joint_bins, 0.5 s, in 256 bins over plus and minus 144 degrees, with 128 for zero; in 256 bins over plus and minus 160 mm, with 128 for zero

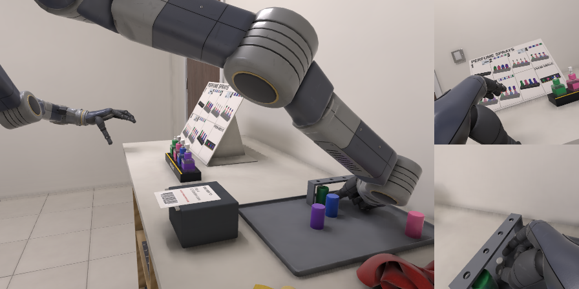R joints 81 67 -123 29 6 52 126, 464 -584 862, 43 63 -65, 84 -54 3, 7, tips 15 31 124, 15 63 126, 7 43 74, -10 40 66, -22 39 59. L joints 16 43 25 35 65 -91 -84, 605 198 929, 16 -73 -66, -57 48 -66, 96, tips 15 12 123, 21 -106 124, 4 -106 125, -13 -107 122, -28 -104 102. Torso joints 654. Base. Camera -263 -584 1149, 89 39 -24, 41 -91 1

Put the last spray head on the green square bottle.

128 127 128 128 128 128 127 4 128 131 128 129 123 129 128 128 128 128 128 128 128 128 128 128 128 128 128 128 128 128 255 128 128 128 128 128 128 128 128 128 128 128 128 128 128 128 128 128 128 128
